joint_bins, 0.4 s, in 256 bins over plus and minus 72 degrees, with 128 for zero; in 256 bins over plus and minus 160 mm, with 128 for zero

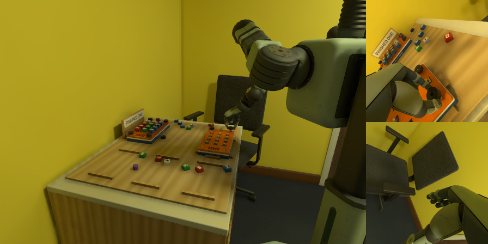R joints 143 53 50 130 66 10 -14, 460 -250 245, 0 0 -100, 100 -10 0, 81, tips 13 -10 103, 18 89 104, 3 90 105, -11 90 102. L joints 116 -7 38 115 65 7 77, 441 136 65, 4 -5 -100, -59 -81 2, 10, tips 12 -23 104, 13 -54 105, 5 -38 53, -8 -36 47. Torso joints 709. Base. Camera -449 585 433, 92 -21 -33, -23 -97 0

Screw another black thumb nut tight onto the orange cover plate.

128 128 128 128 128 128 128 255 128 128 128 128 128 128 128 128 128 128 128 128 128 128 128 127 127 128 127 0 128 128 128 128 128 128 128 128 128 128 128 128 128 128 128 128
